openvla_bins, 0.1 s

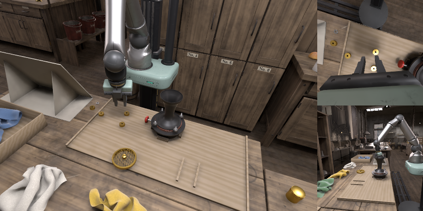R -168 -10 830, -6 65 75, 100 2 6, 28. Camera 610, 6 -78 -62

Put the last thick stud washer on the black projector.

113 122 138 132 100 113 65
